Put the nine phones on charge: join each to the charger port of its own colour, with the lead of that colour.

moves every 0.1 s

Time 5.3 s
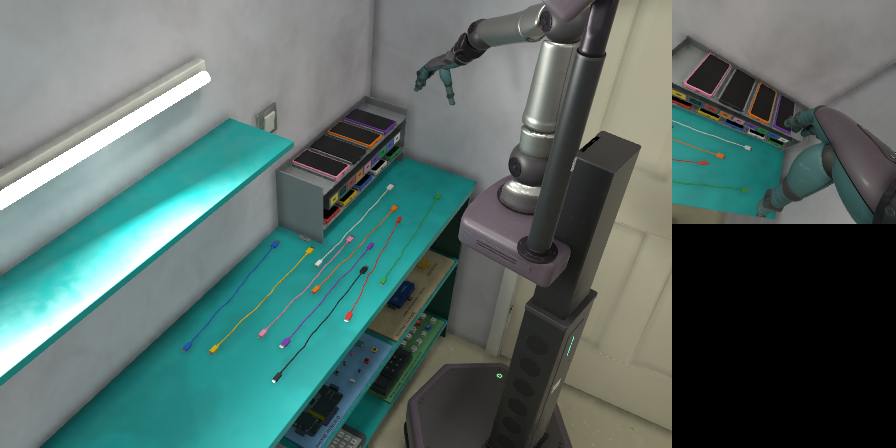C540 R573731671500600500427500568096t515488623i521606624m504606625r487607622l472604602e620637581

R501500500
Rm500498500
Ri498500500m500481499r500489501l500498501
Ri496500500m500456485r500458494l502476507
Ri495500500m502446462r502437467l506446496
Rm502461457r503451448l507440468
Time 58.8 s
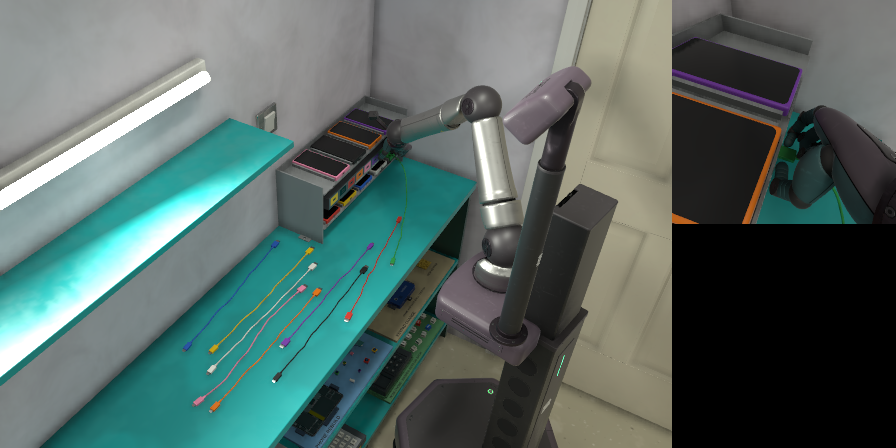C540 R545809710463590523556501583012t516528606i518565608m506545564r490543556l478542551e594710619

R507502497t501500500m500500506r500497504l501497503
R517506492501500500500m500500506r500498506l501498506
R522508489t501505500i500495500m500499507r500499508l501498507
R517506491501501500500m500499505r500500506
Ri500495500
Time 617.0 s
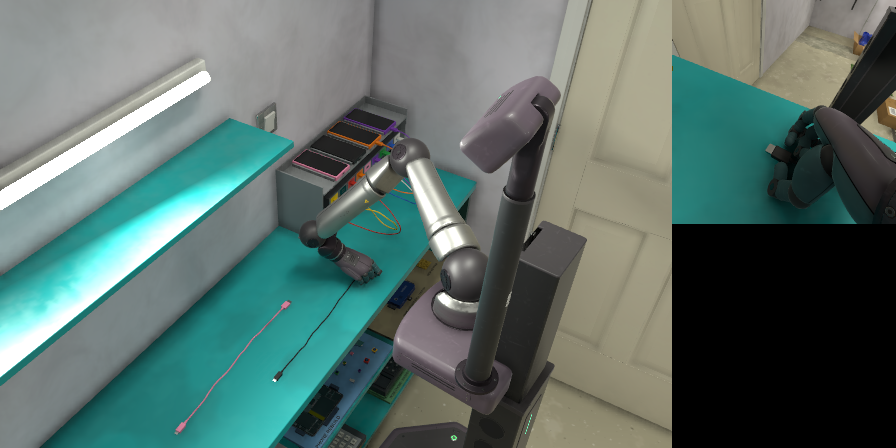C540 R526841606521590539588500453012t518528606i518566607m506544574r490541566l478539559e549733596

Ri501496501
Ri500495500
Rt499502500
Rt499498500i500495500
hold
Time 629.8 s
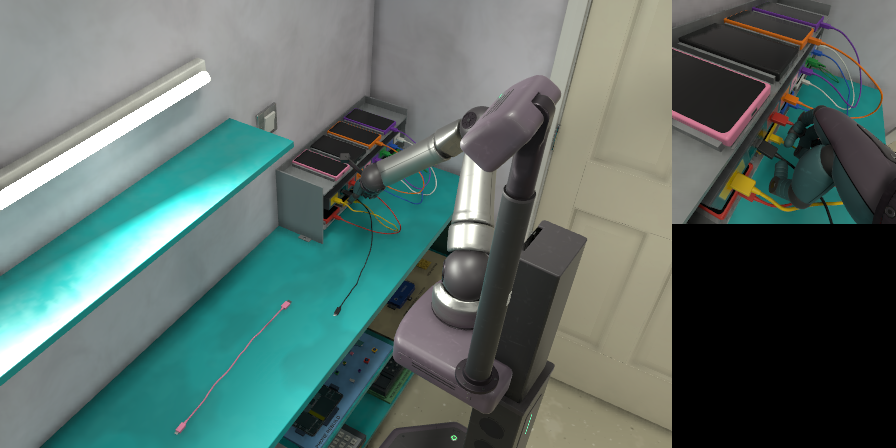C540 R518809654457588519545503589010t517529606i518565607m506543574r490540566l478539559e588706586

R496504498502510499500l501500501
R494506498503513498500t500505500i500495500
hold
R498502498502506499500i500495500
Rt500502500i500496500
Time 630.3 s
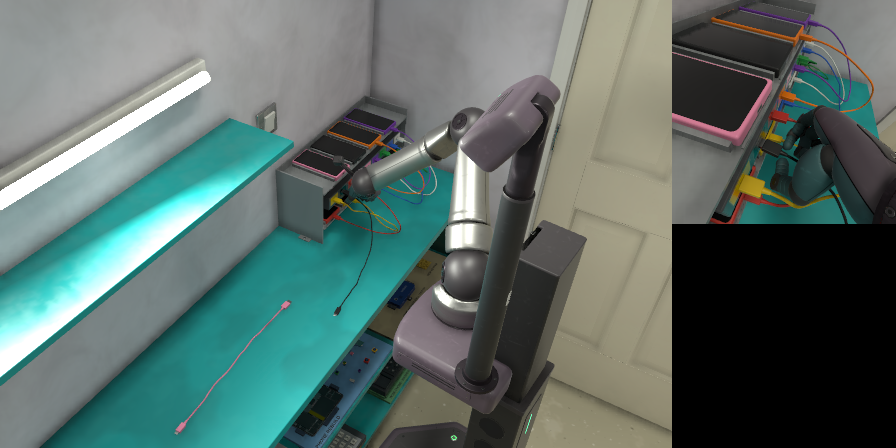C540 R516811654461588526556500583003t517534606i518560608m506543574r490540566l479539560e583708588

hold
Rt500502500i500498500
Rt500498500
Rt501508495i502490494m500500499r500500498l500500499
Rt502518488i504481487m500500497r500500497l500500497
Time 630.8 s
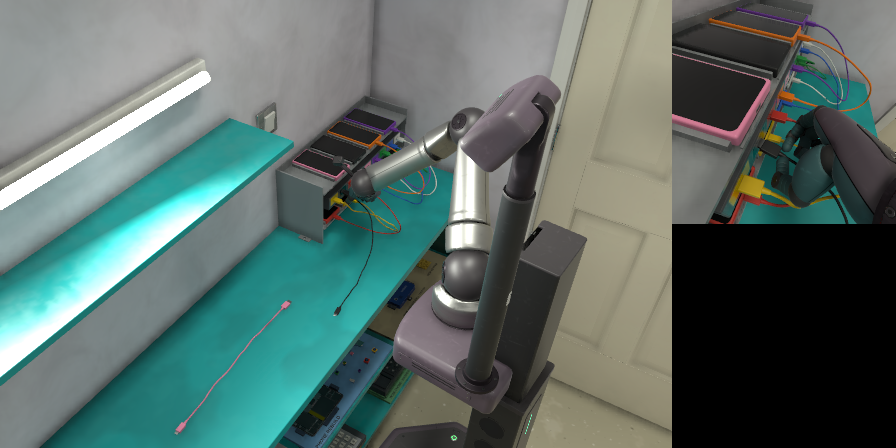C540 R516811654461588527556500583000t518535606i518557608m506543574r490540566l479539559e582708588

Rt503523485i505478484
R498498501t502517490i503484490m500500497r500500497l501500497
R495497504t502513493i503487493m500500497r500500497
R490497506t501509496i502490496m500500497r500500497l501501498
R486497507t501506497i501492497m500500497r500500497l500500498
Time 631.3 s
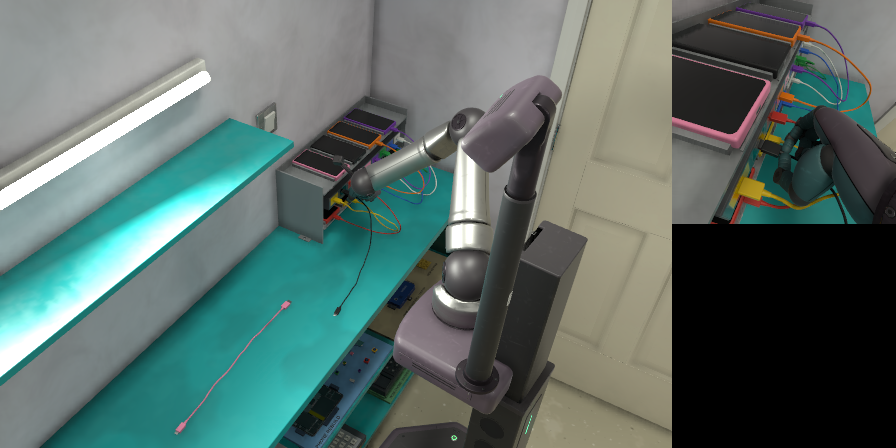C540 R516811655461588527557500582000t518539604i519553606m507544569r491540561l479540555e582708589

R482497507t501504498i501494498m500500497l500500498
R480498507t501503499i501495499m500500497r500500497l500500498
R478498506t501502500i501497500m500500497l500501498
Rt500501500i500498500m500501498r499501499
Rt501501501i500498501m500501500r499502500l500501500
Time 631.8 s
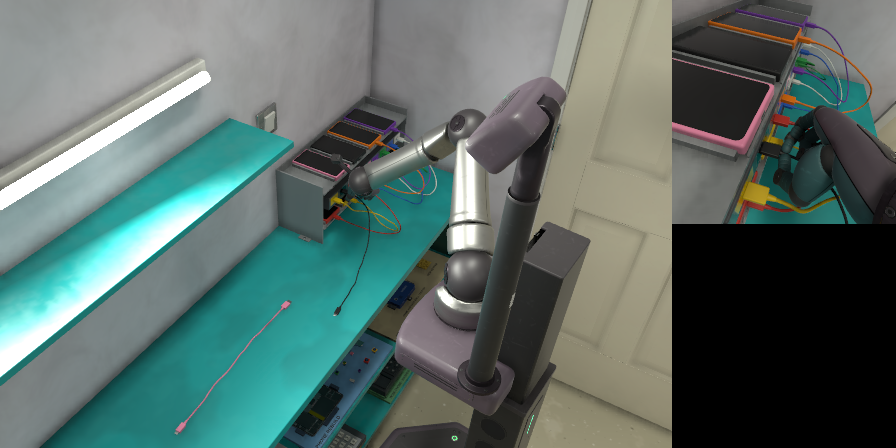C540 R516810656462588527558500581000t517538605i519554606m507544564r490540558l479541552e580709589

Rt501500501i500498501m500500502r499501501l500500502
R480498506i500499502r500500501
R482498505t501498501i500502502m500501504r500500503
R483498505498497501500t501493503i499508503m500500504r500499504l501498503
R484497505495497503500t501492502i499509503l501498504
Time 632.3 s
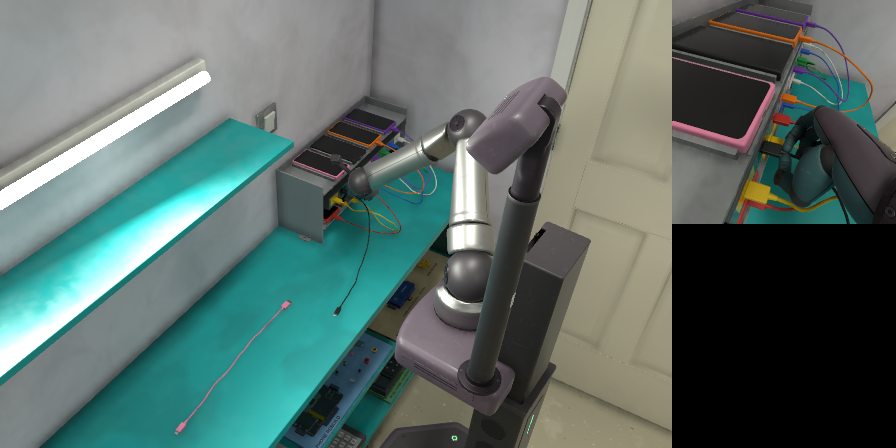C540 R515811655461588527558500582000t517537605i519556604m507544568r490541561l479540555e580709589

R492495502t501491502i498510504m499500502r500500502
R505494497500498500500t500496500i498509505m499500502r500500502l500500502e511494495
R510495494504498498500i498508505m500500502r500500502l500500502
R511497494m500500502r500500502
Ri500499500m500500503r500500502
